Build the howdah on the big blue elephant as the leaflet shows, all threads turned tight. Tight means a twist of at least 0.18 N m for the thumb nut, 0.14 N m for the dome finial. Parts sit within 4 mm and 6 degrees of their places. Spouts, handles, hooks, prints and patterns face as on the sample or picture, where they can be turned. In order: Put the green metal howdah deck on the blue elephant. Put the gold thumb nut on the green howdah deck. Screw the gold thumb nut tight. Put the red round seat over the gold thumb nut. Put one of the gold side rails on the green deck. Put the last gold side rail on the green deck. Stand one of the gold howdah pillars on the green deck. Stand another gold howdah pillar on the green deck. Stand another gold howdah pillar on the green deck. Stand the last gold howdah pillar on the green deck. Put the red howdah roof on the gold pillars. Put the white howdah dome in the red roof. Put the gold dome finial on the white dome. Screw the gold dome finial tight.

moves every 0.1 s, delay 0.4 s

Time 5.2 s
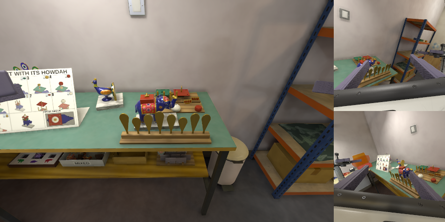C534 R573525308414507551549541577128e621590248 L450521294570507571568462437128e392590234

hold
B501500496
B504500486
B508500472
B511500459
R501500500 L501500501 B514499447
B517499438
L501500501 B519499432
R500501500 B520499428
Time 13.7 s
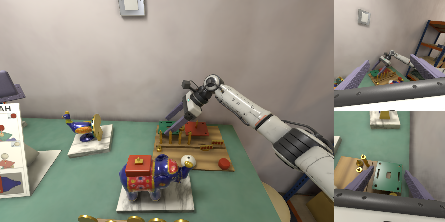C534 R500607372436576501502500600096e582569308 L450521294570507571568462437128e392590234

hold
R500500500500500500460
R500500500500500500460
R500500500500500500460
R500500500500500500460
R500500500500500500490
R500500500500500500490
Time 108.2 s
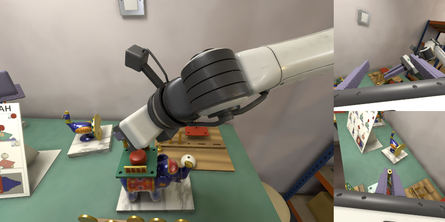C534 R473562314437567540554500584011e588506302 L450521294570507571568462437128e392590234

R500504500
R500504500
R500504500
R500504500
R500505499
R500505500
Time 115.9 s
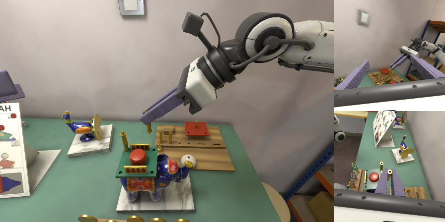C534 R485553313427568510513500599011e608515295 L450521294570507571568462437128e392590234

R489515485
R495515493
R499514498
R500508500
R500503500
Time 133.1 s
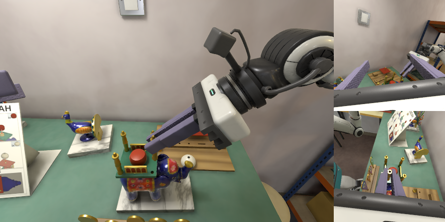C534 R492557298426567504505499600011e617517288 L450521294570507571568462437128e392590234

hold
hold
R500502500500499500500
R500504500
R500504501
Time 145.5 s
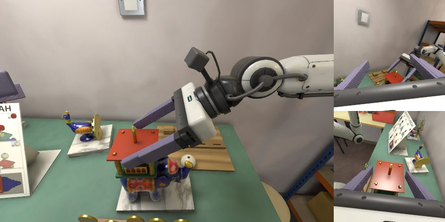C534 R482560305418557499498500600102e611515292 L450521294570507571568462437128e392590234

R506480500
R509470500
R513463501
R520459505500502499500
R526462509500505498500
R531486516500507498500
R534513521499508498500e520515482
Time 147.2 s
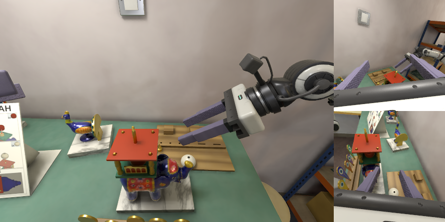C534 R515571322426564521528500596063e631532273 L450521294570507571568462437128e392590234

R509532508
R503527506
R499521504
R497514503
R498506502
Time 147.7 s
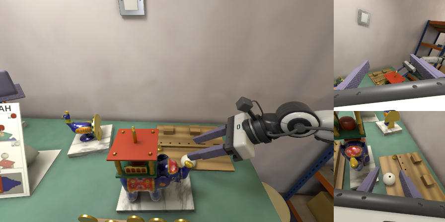C534 R523593328431567528538500593063e633538270 L450521294570507571568462437128e392590234

R499502500500501500500
hold
hold
R497508501
R494516502
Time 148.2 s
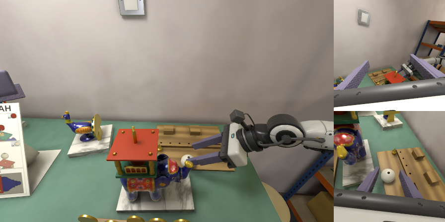C534 R522600330431567528538500592063e631538273 L450521294570507571568462437128e392590234

R493520503
R494518502
R495515501e495505509
R497511502
R499505501
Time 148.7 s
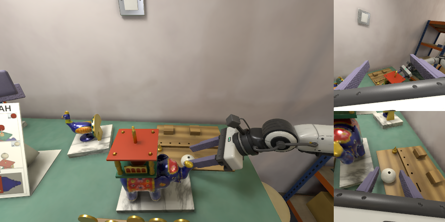C534 R520606330431567528538500592063e629538277 L450521294570507571568462437128e392590234

R499501500
R500500499500499500500
R500500500
hold
R500500500500500500460
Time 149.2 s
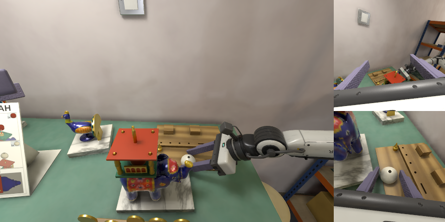C534 R518610331431567529538500592063e628539280 L450521294570507571568462437128e392589234

R500500500500500500460
R500500500500500500460
R500500500500500500460
R500500500500500500490
R500500500500500500490
R500500500500500500490
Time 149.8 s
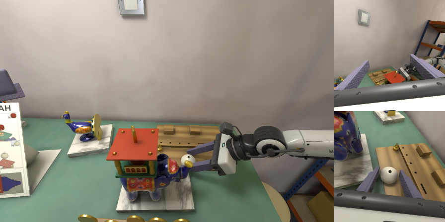C534 R518610331431567528538500593052e628539280 L450521294570507571568462437128e392589234

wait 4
R500492500
R500483500
R499472499
R498464499
R496457497
R493451496500499500500
R492449495500497500500
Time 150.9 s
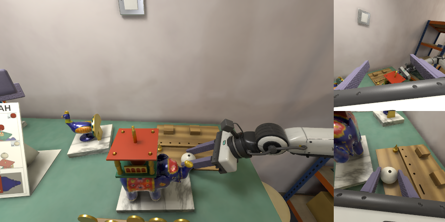C534 R518605331431567528538500593051e629538278 L450521294570507571568462437128e392589234

R491449494500496500500
R491449494500497500500e497485504
R490448493500497501500e493481506
R489449493500496501500
R488450492500496500500
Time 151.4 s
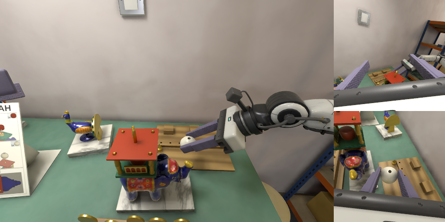C534 R516580329431567526535500594051e629534277 L450521294570507571568462437128e392589234

R486451490500497500500
R482453488500497500500
R476457484500496501500e482473511
R470463480500496501500
R465476477500497501500
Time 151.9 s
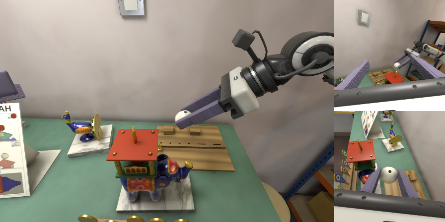C534 R510553325429567522529500596051e624523281 L450521294570507571568462437128e392590234

R461489475500497501500
R463500476
R468505478500499500500e479481507
R478511484e486487504
R487516491500499501500e493497504
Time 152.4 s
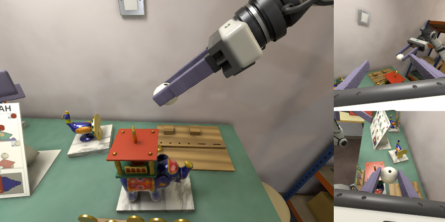C534 R494534314428567517523500597051e612509288 L450521294570507571568462437128e392590234

R494517497500499501500
R499514499
R500508500
hold
hold
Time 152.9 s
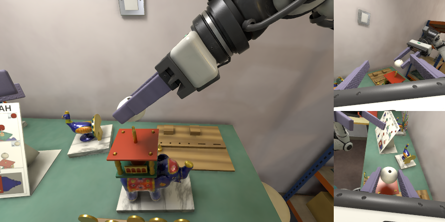C534 R482540305427567516521500598051e605504291 L450521294570507571568462437128e392590234

hold
R501503500
R501506501
R501507501
R500506500
R500506500
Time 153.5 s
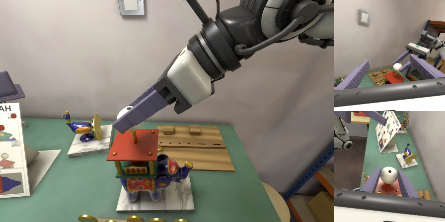C534 R482543305427567516521500598051e605505291 L450521294570507571568462437128e392590234

R500507500
R500509500
R500512500
R500514500
R500514500
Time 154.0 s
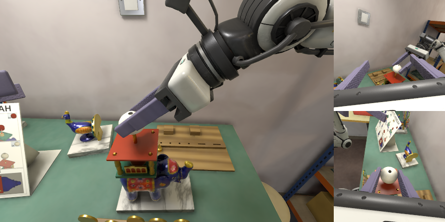C534 R482546305427567516521500598051e606506292 L450521294570507571568462437128e392590234

R500513500
R501511500
R500508500
R500505500e499497499
Re499496498
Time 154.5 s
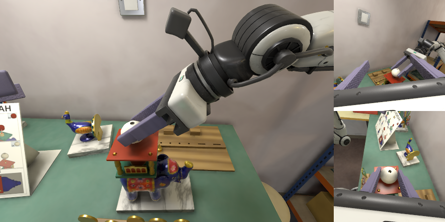C534 R482553305427567516521500598051e606508293 L450521294570507571568462437128e392590234

hold
hold
R500500500
R500500500501500500512
hold
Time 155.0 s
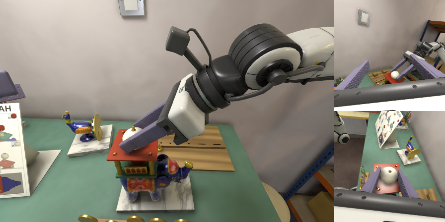C534 R482556305427567516521500598051e606508293 L450521294570507571568462437128e392590234

hold
hold
hold
hold
R500499500 L500499500
R500495500e500495501 L500494500e500494500
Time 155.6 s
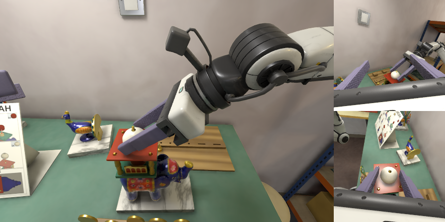C534 R482556305427567516521499598063e606508293 L450521294570507571568462437128e392590234

R500488500e500488501 L500488500e500488499
R500483500e500482500 L500483500e501483499
R500478500e500479500 L500479500e499479501
R500473500e500478499 L500473500e496473503
R500476500e500478500 L500475500e497475502
R500478500e500479500 L500478500e500478501
R500479500e500479500 L500480500e501480500
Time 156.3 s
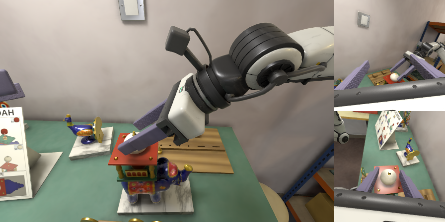C534 R482556305427567516521499598063e606507293 L450521294570507571568462437128e392588234

R500479500e500479500 L500479500e500479500
R500480500e500479500 L500479500e500479500
R500480500e500479500 L500479500e500479500
R500480500e500479500 L500480500e500480500
R500481500e500480500 L500482500e501482499
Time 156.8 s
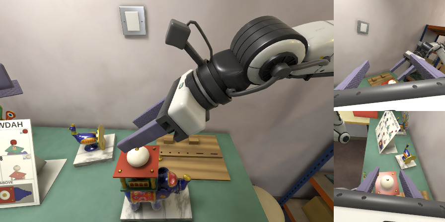C534 R482554305427567516521499598063e606507293 L450519294570507571568462437128e391587235

R500480500e500481500 L500481500e500481499
R500481500e500481501 L500480500e501481500
R500480500e500480500 L500480500e501480500
R500480500e500479500 L500480500e500480500
R500481500e500480500 L500481500e500481499
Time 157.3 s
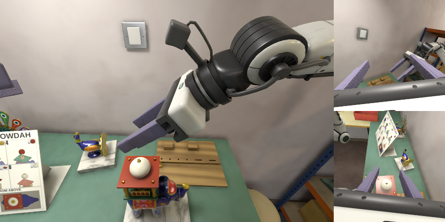C534 R482555305427567516521499598063e606507293 L450519294570507571568462437128e391587235

R500485500e500481501 L500484500e503485497
R500491500e500485501 L500490500e504491497
R500496500e500493500
Re500499500
hold
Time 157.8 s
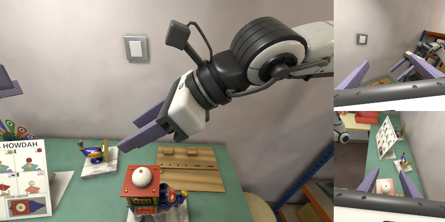C534 R482555305427567516521499598063e606507293 L450520294570507571568462437128e392588234

hold
R501510505500500500475
R502521512500501500500
R503531518499502499500
R504536520499504498500
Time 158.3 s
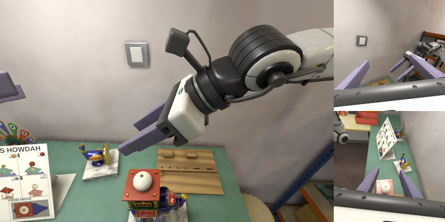C534 R482557305427567516521499598063e606508293 L450521294570507571568462437128e392590234

R505536520499508495500
R505531518498513493500
R505527516497516491500e477490510
R505524514496516491500e475488509
R506523514496516492500e475491509
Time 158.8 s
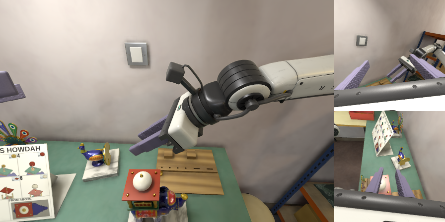C534 R483573314431570520527500596038e604514297 L450521294570507571568462437128e392590234

R506524514496516492500
R506524513495516492500
R505524512494515492500
R505524512494515493500
R505524512494516493500
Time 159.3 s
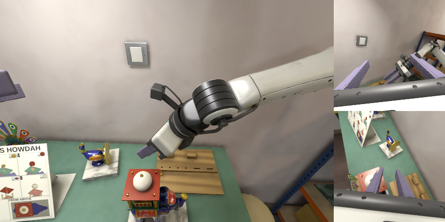C534 R486587322451581532554500584038e591509303 L450521294570507571568462437128e392590234

R506524511493516494500
R505523511493515494500e478504507
R505523511493515495500e478505506
R504523511492515495500
R505524510492515495500
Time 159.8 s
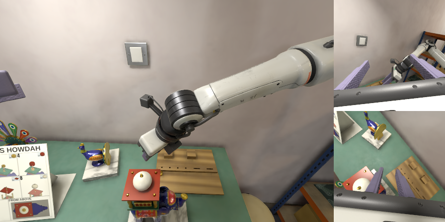C534 R489600329472590533577500564038e578512308 L450521294570507571568462437128e392590234

R504523510492515496500
R504523510492516497500
R504523510492516497500
R503523509491515498500
R503523509491515499500
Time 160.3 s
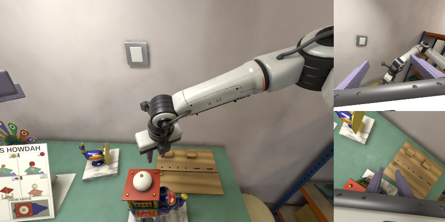C534 R491613335490596524592500540038e567517311 L450521294570507571568462437128e392590234

R503523509491515499500
R503524509492515499500
R502527510493513500500
R502530512494510500500
R502528511497506500500
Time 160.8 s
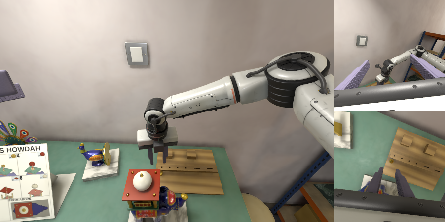C534 R493626340499600509599500511038e560528314 L450521294570507571568462437128e392590234

R501525507
R501519504
R500514501
R500507500
R500502500500500500500
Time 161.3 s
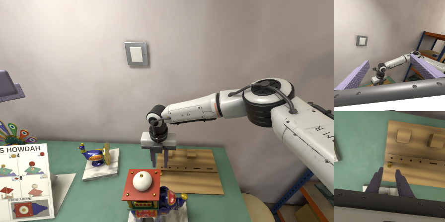C534 R494640345500600500600500496038e555541315 L450521294570507571568462437128e392590234

hold
hold
R499509500
R499518500
R500522499
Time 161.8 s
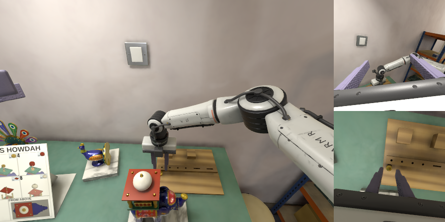C534 R494644345500600500600500496038e554543315 L450521294570507571568462437128e392590234

R500520500
R500516500
R500512501
R500506501
R500502500
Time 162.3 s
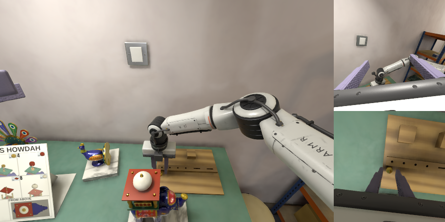C534 R494653345500600500600500496038e552549314 L450521294570507571568462437128e392590234

hold
hold
R500500500500500500462
hold
hold
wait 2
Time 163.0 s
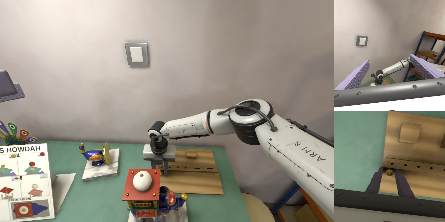C534 R494656345500600500600500496038e551551314 L450521294570507571568462437128e392590234

hold
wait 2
R500492500
R500482500
R500470499
R499462497500499500500e506472503
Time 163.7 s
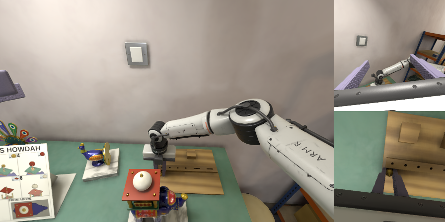C534 R494656345500600500600500496021e551551314 L450521294570507571568462437128e392590234

R499455495500494500500
R498452494499489500500
R498454493499485499500
R498457492499483499500
R498459492500481500500
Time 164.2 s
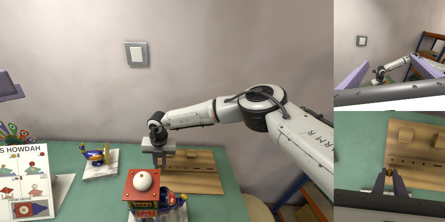C534 R494639344500600501600500500021e555539315 L450521294570507571568462437128e392590234

R499459492500481500500
R498458492499482500500
R497458491499482500500
R498459490500481500500
R498460488500481500500
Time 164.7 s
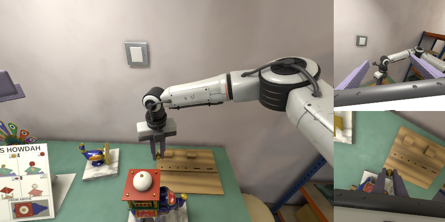C534 R493615340500600501595500531021e560526314 L450521294570507571568462437128e392590234

R497461485500481499500
R495463482499482499500
R494466478499482500500e499481493
R493470473500481500500
R492479466500481500500
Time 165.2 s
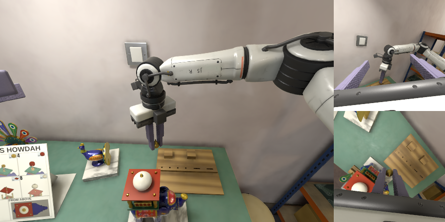C534 R491593334500600501578500563021e563516311 L450521294570507571568462437128e392590234

R490489462499482500500
R490498461499486500500
R491505463500491500500
R493512472500496500500
R496517482
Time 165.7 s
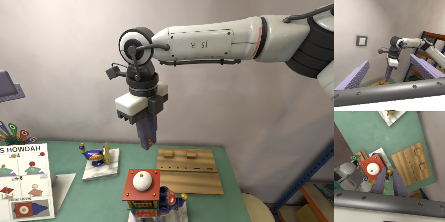C534 R487579318500600500552500586021e562508308 L450521294570507571568462437128e392590234

R498518492499500500500
R500515498
R500508500
hold
hold
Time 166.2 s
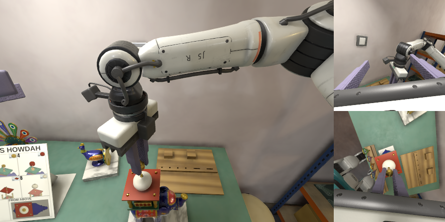C534 R484586305500600500544500590021e559509308 L450521294570507571568462437128e392590234

R499502501
R499505501
R499506500
R500505500
R500504500
R500504500
